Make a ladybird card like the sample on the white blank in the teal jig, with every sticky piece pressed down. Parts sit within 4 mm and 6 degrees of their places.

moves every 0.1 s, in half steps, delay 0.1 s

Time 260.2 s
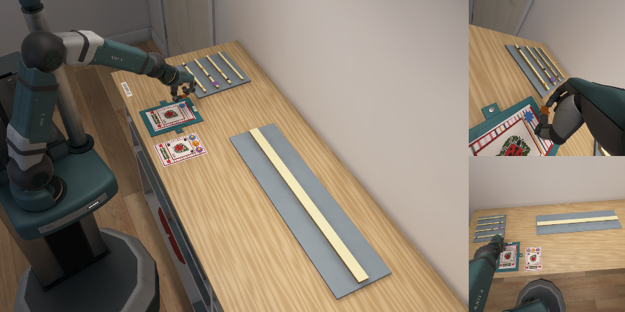C547 R465759553501600501573498568009t518529607i518563608m507544569e391660479

B500500437
B500500444
B500500456
B500500474
R499500502 B503500491
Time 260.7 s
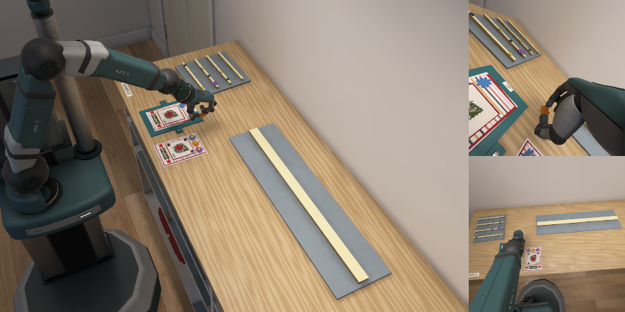C547 R479759531502600501585498553009t518529607i518563608m507544569e392660473

B513500500
B526500502
B533500501
B527500500
B512500502
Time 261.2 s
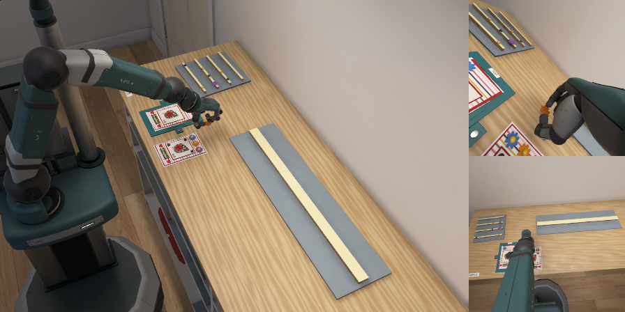C547 R484759520501600501585498553009t518529607i518563608m507544569e397660462

B502500511
B499500528
R500500500 B499500546
B500500558
R497500503 B500500563
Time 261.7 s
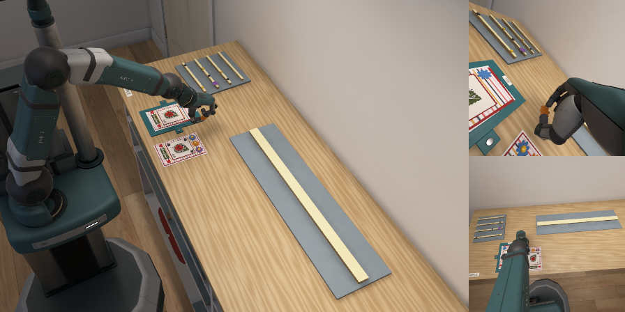C547 R475759535501600501578498563009t518529607i518563608m507544569e397660466

B500500561
B500500552
R500500500 B500500538
R501500498 B500500519
hold
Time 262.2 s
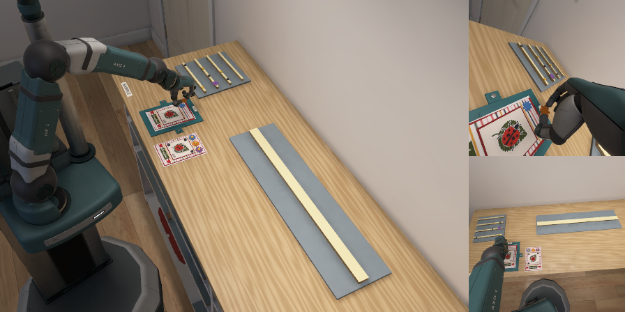C547 R461759553501600501566498575009t518529607i518563608m507544569e395660472

R501500498
hold
hold
hold
R501520498
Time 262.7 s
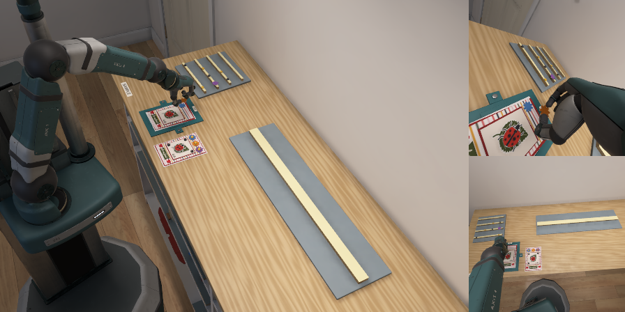C547 R461759552501600501566498575009t518529607i518563608m507544569e395660471

R503538497500502500500
R506540498
R504530499
R499526498
R500520500
